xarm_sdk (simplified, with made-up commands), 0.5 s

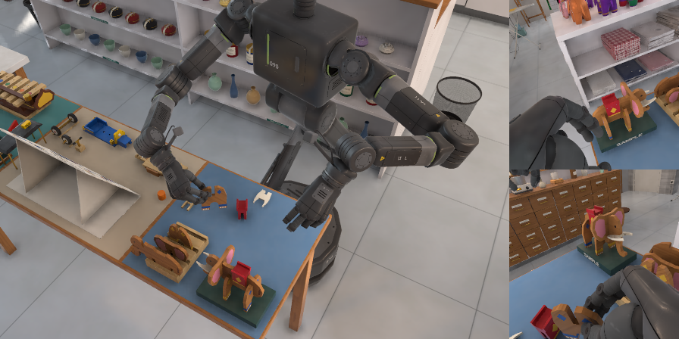R 477 45 111, -53 47 -71, 66 75 0, 4, tips 15 36 124, 24 54 126, 5 55 125, -10 42 57, -22 41 52. L 450 351 256, 8 -37 -93, -98 -21 0, 32, tips 15 -24 124, 24 -69 126, 6 -72 125, -10 -40 66, -22 -39 60. Base. Camera 994 720 1149, -49 -45 -74, -67 74 0
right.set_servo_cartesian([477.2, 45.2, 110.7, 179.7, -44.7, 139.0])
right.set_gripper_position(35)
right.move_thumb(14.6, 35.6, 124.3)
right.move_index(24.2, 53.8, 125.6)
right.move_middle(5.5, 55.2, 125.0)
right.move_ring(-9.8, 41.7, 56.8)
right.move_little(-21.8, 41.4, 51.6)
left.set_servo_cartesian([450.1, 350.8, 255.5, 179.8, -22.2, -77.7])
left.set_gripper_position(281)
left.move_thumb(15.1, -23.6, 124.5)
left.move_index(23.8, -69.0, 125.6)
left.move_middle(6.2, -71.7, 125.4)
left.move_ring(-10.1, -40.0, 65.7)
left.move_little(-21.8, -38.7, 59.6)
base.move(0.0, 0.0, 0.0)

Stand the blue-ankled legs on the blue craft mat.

right.set_servo_cartesian([454.1, 44.8, 86.9, 179.6, -44.8, 147.6])
right.set_gripper_position(0)
right.move_thumb(17.0, 53.4, 117.9)
right.move_index(21.8, 45.5, 122.6)
right.move_middle(5.2, 48.2, 121.7)
right.move_ring(-9.9, 41.9, 56.6)
right.move_little(-21.7, 42.2, 50.7)
left.set_gripper_position(146)
left.move_thumb(15.1, -30.8, 123.0)
left.move_index(23.3, -63.1, 125.1)
left.move_middle(6.2, -64.2, 124.8)
left.move_ring(-10.1, -40.5, 64.8)
left.move_little(-21.2, -39.2, 58.6)
